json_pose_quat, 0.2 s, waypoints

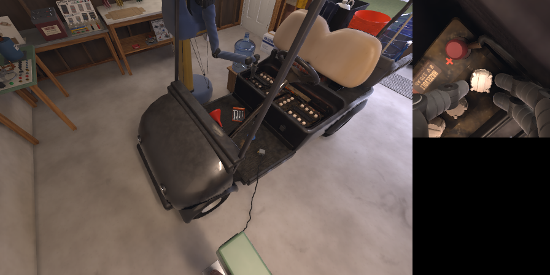R 463 -669 533, 0 0 -100, 75 66 0, 36, tips 0 -30 176, 15 29 178, -15 29 178. Base. Camera -934 -1977 1822, 29 51 -81, 87 -50 0
{"arm": {"position": [0.463, -0.669, 0.533], "rotation": [0.001, 0.410, 0.912, 0.000], "gripper": 0.036, "thumb": [0.000, -0.030, 0.176], "index": [0.015, 0.029, 0.178], "middle": [-0.015, 0.029, 0.178]}, "base": [0.000, 0.000, 0.000]}

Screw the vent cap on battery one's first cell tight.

{"arm": {"rotation": [0.001, 0.411, 0.912, 0.000], "gripper": 0.027, "thumb": [0.000, -0.026, 0.177], "index": [0.015, 0.020, 0.179], "middle": [-0.015, 0.024, 0.178]}}
